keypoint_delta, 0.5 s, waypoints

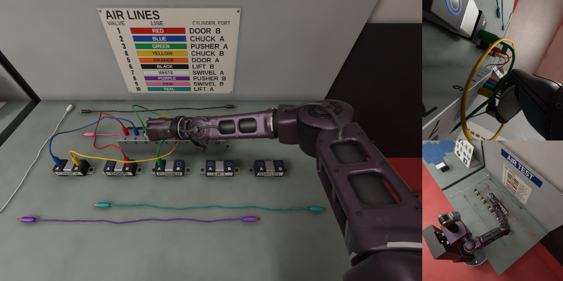R -179 444 430, -46 41 79, -87 -1 -50, 0, tips 13 31 89, 16 46 92, 5 38 53, -9 35 47, -18 35 43. Base. Head 0 50. Camera 533, 0 77 64, 100 0 0

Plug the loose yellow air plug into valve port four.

R501498500500500500500501500t505520487i505479483m500500500r500500500l500500500 B500500500 E501500
